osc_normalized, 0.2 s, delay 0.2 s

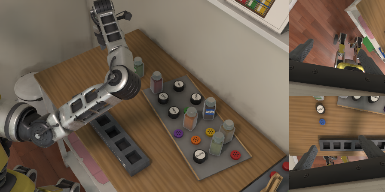R 428 -298 1121, 12 -5 -99, -40 -92 0, 101. L 348 249 1168, 0 0 -100, 0 -100 0, 110. Base. Camera -479 -719 1973, 64 21 -74, 31 -95 0

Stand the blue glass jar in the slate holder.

[0.051, -0.328, -0.135, -0.040, -0.050, -0.222, -0.09, 0.000, 0.000, 0.000, 0.000, 0.000, 0.000, -1.00, 0.000, 0.000, 0.000]
